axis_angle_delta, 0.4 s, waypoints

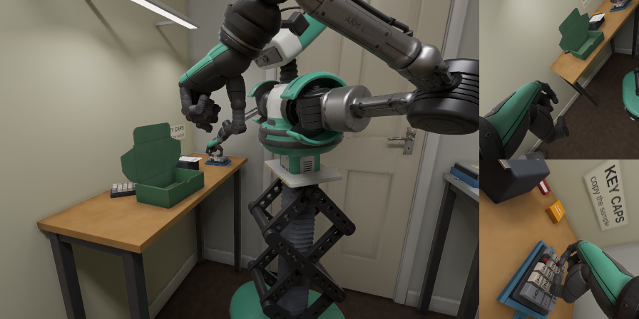R 234 -574 36, -18 -33 -93, 88 -48 0, 10, tips 18 28 107, 18 62 108, 7 45 62, -10 42 56, -22 42 51. L 329 438 326, 1 0 -100, -65 76 -1, 16, tips 17 -25 107, 17 -69 108, 7 -43 74, -10 -40 66, -21 -39 60. Base. Camera 372 829 392, -19 -95 -26, -98 20 0

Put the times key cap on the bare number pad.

right position: -1.9 -0.3 1.6; gripper: 1.8; thumb: 0.0 -0.5 0.0; index: -0.1 0.7 -0.1; middle: 0.0 -0.1 0.6; ring: 0.0 -0.1 0.4; little: 0.0 -0.2 0.3
left position: 0.0 0.0 0.0; rotation: 0.02 -0.39 -0.92 0.5; gripper: 1.6; thumb: 0.0 0.0 0.0; index: -0.1 0.0 0.0; middle: 0.0 0.0 0.0; ring: 0.0 0.1 -0.1; little: 0.0 0.0 -0.1
base: 0.0 0.0 0.1
